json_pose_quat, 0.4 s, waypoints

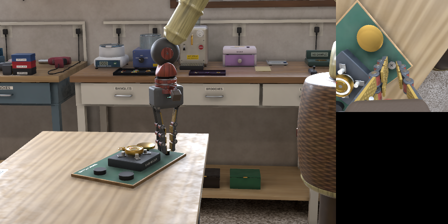R 514 354 39, -1 0 -100, -65 -76 0, 19. Camera -165 1702 492, 44 -87 -23, -90 -44 -2
{"arm": {"position": [0.514, 0.354, 0.039], "rotation": [0.000, 0.939, -0.344, -0.004], "gripper": 0.019}}

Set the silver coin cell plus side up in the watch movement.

{"arm": {"position": [0.514, 0.354, 0.044], "rotation": [-0.001, 0.938, -0.345, -0.004], "gripper": 0.015}}
